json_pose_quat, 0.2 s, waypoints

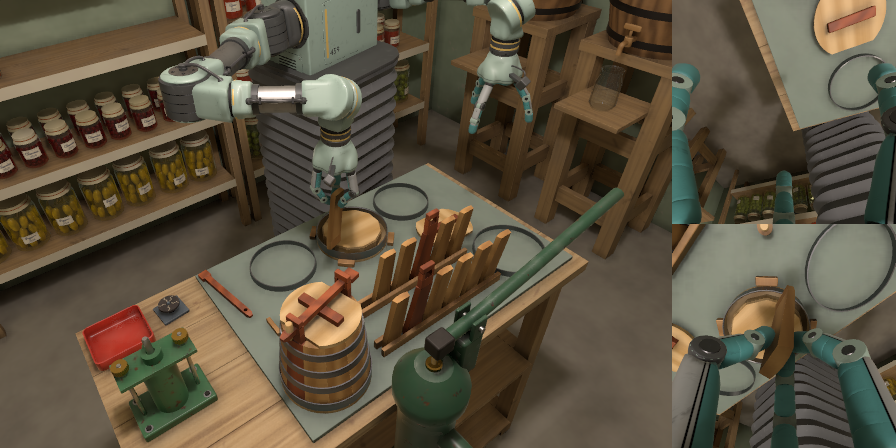R 416 -377 200, -6 -1 -100, -99 -11 6, 9, tips 0 -17 146, 8 6 144, -8 6 144. L 544 27 276, 0 0 -100, 0 -100 0, 142, tips 0 82 147, 71 -41 147, -71 -41 147. Base. Camera 1027 -977 856, -54 53 -65, 72 69 -4
{"right": {"position": [0.416, -0.377, 0.200], "rotation": [0.024, 0.746, -0.665, -0.018], "gripper": 0.009, "thumb": [0.000, -0.017, 0.146], "index": [0.008, 0.006, 0.144], "middle": [-0.008, 0.006, 0.144]}, "left": {"position": [0.544, 0.027, 0.276], "rotation": [0.000, -1.000, -0.002, 0.001], "gripper": 0.142, "thumb": [0.000, 0.082, 0.147], "index": [0.071, -0.041, 0.147], "middle": [-0.071, -0.041, 0.147]}, "base": [0.000, 0.000, 0.000]}

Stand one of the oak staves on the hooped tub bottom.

{"right": {"position": [0.361, -0.343, 0.196], "rotation": [0.025, 0.786, -0.618, -0.017], "gripper": 0.000, "thumb": [0.000, -0.003, 0.139], "index": [0.008, -0.004, 0.141], "middle": [-0.008, -0.003, 0.142]}, "left": {"position": [0.544, 0.027, 0.277], "rotation": [0.000, -1.000, -0.001, 0.000]}}
